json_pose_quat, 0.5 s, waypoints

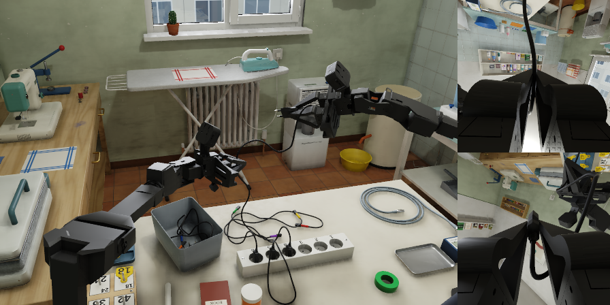R 430 -64 445, 67 70 -27, -73 55 -40, 13. L 476 42 299, 31 -93 -18, 95 32 -4, 0. Camera -299 346 789, 83 -28 -48, -32 -95 1
{"right": {"position": [0.430, -0.064, 0.445], "rotation": [0.594, -0.463, 0.648, 0.113], "gripper": 0.013}, "left": {"position": [0.476, 0.042, 0.299], "rotation": [0.509, 0.437, 0.633, -0.387], "gripper": 0.000}}

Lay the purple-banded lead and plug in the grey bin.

{"right": {"position": [0.444, -0.064, 0.356], "rotation": [0.421, -0.162, 0.849, 0.277], "gripper": 0.003}, "left": {"position": [0.488, 0.059, 0.393], "rotation": [0.523, 0.408, 0.653, -0.365]}}
